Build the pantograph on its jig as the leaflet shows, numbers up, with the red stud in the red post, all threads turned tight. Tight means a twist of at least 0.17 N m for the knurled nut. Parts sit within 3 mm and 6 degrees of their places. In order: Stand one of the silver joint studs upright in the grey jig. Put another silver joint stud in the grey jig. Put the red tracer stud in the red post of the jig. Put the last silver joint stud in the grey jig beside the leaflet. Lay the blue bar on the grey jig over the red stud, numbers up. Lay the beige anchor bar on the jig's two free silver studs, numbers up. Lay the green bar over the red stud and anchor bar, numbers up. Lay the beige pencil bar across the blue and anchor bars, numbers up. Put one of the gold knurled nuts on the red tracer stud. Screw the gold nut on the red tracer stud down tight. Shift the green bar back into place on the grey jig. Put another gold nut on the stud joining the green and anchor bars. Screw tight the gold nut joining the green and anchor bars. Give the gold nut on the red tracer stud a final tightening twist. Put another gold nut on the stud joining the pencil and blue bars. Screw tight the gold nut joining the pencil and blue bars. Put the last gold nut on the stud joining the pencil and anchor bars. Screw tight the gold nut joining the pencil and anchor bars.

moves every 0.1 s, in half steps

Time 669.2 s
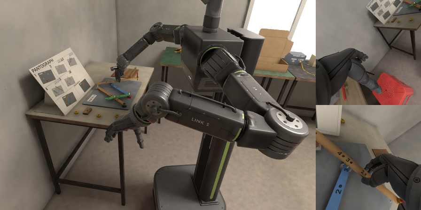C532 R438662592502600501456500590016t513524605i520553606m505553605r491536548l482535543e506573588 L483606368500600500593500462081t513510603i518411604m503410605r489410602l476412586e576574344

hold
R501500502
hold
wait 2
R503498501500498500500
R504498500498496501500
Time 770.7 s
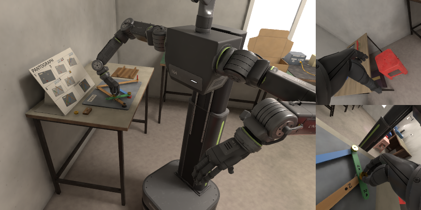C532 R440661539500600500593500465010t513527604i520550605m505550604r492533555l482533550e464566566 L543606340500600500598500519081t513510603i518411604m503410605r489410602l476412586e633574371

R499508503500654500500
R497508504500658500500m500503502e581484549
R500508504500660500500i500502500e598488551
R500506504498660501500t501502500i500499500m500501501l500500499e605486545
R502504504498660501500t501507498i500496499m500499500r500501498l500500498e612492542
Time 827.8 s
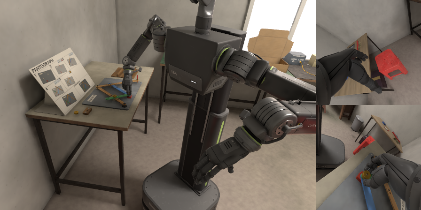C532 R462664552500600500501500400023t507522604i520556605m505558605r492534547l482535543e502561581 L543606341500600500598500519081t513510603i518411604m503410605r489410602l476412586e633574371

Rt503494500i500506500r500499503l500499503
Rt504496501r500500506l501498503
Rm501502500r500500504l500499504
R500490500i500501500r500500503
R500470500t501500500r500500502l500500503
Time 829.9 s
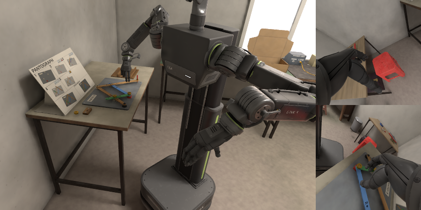C532 R458647569500600500500500400034t512516605i520563605m506563605r492534556l482533550e505549597 L536606358500600500598500518081t513510603i518411604m503410605r489410602l476412586e627574387

B488473498
B495487499
B498489499
B498479499
B496464498
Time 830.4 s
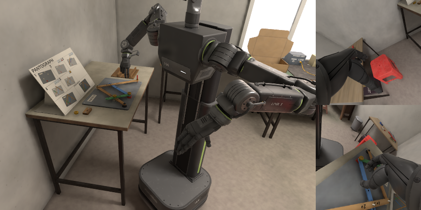C532 R455645579499600501499501400034t512516605i520563605m506563605r492534556l482533550e501549609 L533607367499600501598500517081t513510603i518411604m503410605r489410602l476412586e622574398

B495453498
B494449497
B494452497
B496462498
B498478499
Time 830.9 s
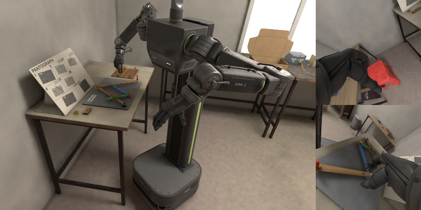C532 R441647602500600499498499400034t512516605i520563605m506563605r492534556l482533550e488549630 L516605390500600499599500516081t513510603i518411604m503410605r489410602l476412586e608574418

hold
hold
hold
hold
hold
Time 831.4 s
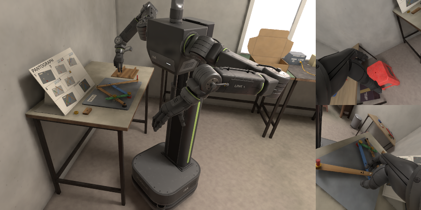C532 R441646603500600500498500400034t512516605i520563605m506563605r492534556l482533550e487549631 L516606391500600500599500516081t513510603i518411604m503410605r489410602l476412586e607574420

hold
hold
hold
R502480499500490500500
R500464500500482500500
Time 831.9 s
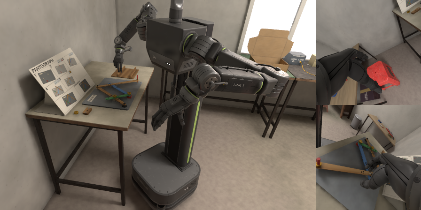C532 R440646604500600500499500400034t512516605i520563605m506563605r492534556l482533550e487549631 L515606391500600500599500516081t513510603i518411604m503410605r489410602l476412586e607574420

R500462500500478500500
R500470500500480500500
R500484500500486500500
R500492500
hold
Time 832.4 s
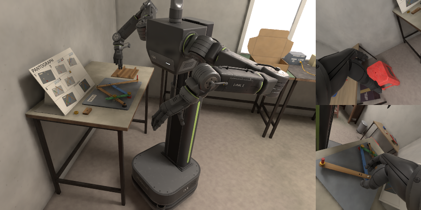C532 R440640604500600500511500401034t512516605i520563605m506563605r492534556l482533550e487546631 L515606391500600500599500516081t513510603i518411604m503410605r489410602l476412586e607574420

hold
hold
R498500501502502499500
R495502503505508497500
R485506506511522496500e496500500
R471512509518538495500e498502501
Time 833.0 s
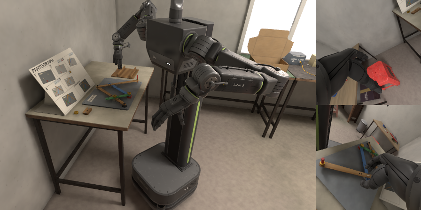C532 R439641604501600503507503400034t512516605i520563605m506563605r492534556l482533550e487546631 L515606391500600500599500516081t513510603i518411604m503410605r489410602l476412586e607574420

R456514511522558495500e496506502
R440512510523574496500e494508501
R427506508519586501500e494506501
R415498503511592508500e494506501
R409488497502594512500e494506501
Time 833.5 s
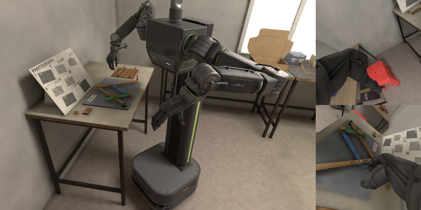C532 R427643607508599514459516410034t512516605i520563605m506563605r492534556l482533550e485547631 L515606391500600500599500516081t513510603i518411604m503410605r489410602l476412586e607574420

R410482490492588518500e496508502
R417476486485578519500e496506502
R430476484481564519500e498504501
R448478488484546516500e498504501
R468486492488528511500
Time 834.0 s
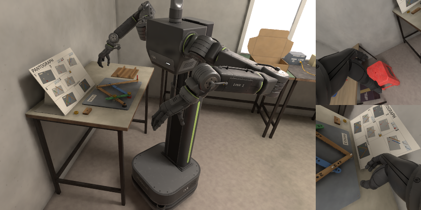C532 R411639604503600503418504443034t512516605i520563605m506563605r492534556l482533550e484548631 L515606391500600500599500516081t513510603i518411604m503410605r489410602l476412586e607574420

hold
R495496498
hold
hold
hold
R485506510
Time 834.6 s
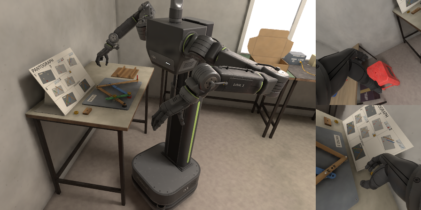C532 R409638603500600500415500447034t512516605i520563605m506563605r492534556l482533550e484548631 L515606391500600500599500516081t513510603i518411604m503410605r489410602l476412586e607574420

R468514524
R442526541
R424536553
R406542553
R394544544
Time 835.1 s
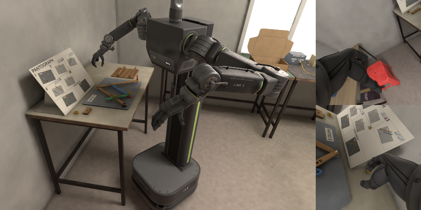C532 R400642609500600499415500447034t512516605i520563605m506563605r492534556l482533550e478560632 L515606391500600500599500516081t513510603i518411604m503410605r489410602l476412586e607574420

R387544518
R386542496
R396536481
R415530478
R438520482
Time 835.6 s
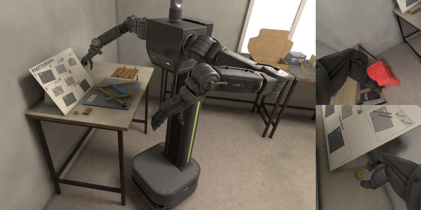C532 R378651611501600499415500447034t512516605i520563605m506563605r492534556l482533550e458570627 L515606391500600500599500516081t513510603i518411604m503410605r489410602l476412586e607574420

R458514486
R475508491
R485504494
R492502498
hold
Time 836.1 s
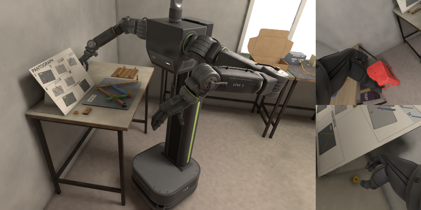C532 R370654609500600500415500447034t512516605i520563605m506563605r492534556l482533550e451572624 L515606391500600500599500516081t513510603i518411604m503410605r489410602l476412586e607574420

hold
hold
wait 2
Re511516503
Re516532505
Re521544505
